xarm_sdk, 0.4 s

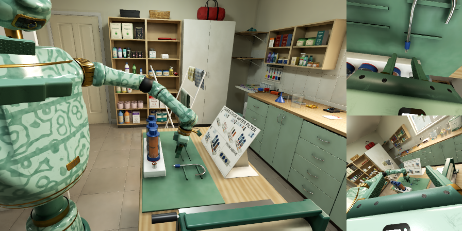R 358 -246 588, 45 89 -7, 82 -45 -36, 110. L 434 388 100, -24 -4 -97, 23 -97 -1, 39. Base. Camera 578 -452 608, -19 93 -33, 98 21 2
right.set_servo_cartesian([357.9, -246.3, 588.2, -101.4, -68.3, -16.3])
right.set_gripper_position(850)
left.set_servo_cartesian([433.7, 388.2, 99.7, -179.2, 14.1, 13.2])
left.set_gripper_position(304)
base.move(0.0, 0.0, 0.0)

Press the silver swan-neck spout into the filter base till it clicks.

right.set_servo_cartesian([357.6, -246.2, 588.3, -101.2, -68.3, -16.4])
left.set_servo_cartesian([444.3, 388.3, 70.9, -178.4, 15.2, 19.2])
base.move(0.0, 0.1, 0.0)
